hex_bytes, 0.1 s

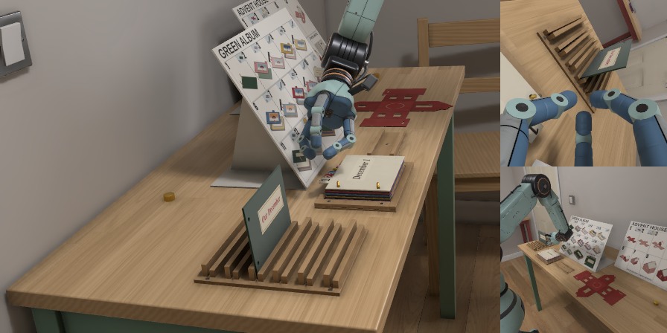R 70 407 1127, -31 42 -86, -89 -43 11, 16, tips 0 -17 146, 14 8 146, -14 8 146. Base. Camera 503, -4 35 93, 99 11 0

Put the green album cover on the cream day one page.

8218578A77BA85D6E6E1C800800800800800800800800800800800800
